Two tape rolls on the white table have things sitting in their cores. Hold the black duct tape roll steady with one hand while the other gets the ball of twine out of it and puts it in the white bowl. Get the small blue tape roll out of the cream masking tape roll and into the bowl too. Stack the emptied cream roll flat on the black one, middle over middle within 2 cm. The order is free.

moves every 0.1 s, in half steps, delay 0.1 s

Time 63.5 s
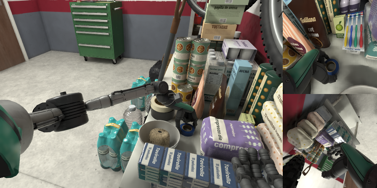C531 R547549293512479597503598521073t515503625i521591626m504591625r488591622l473593608e545586178 L547624382512594469408500461037t515490625i515417625m506457574r490460566l479461560e448571343

L500496500t501487499i501515498m500500497
L500488500t501485498i501515498m500500497r500500497l501499497
L500474500t501484498m500500497r500500497
L498456499m500500497l500500498
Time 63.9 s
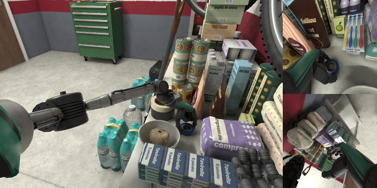C531 R547549293512479597503598521073t515503625i521591626m504591625r488591622l473593608e545586178 L547622382512594469408500461037t515490624i515420625m506457570r490460562l479460556e448571343

L493440502m500500497r500500497l500500498
L481426513
L471418518t501485499m500500497r500499497l500499498
L478414513
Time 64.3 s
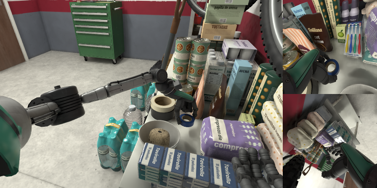C531 R547549293511479597503598521073t515503625i521591626m504591625r488591622l473593608e545586178 L545610384513594470408500461036t515490624i515420625m506457567r490460559l479460554e445568345

L492422503m500500497r500499498l500499498e491468513
L500452500
hold
Lm500499499r500499499l500499499
